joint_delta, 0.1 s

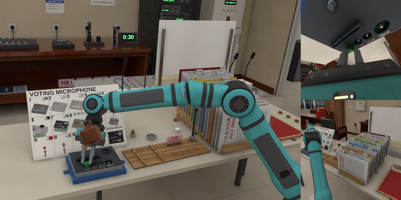R joints -78 33 71 28 76 -98, 145 916 66, -43 13 -89, -19 -98 -4, 19. Base. Camera -878 801 737, 92 -11 -37, -9 -99 7

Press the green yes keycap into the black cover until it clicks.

R499500503492498502491 B500500500
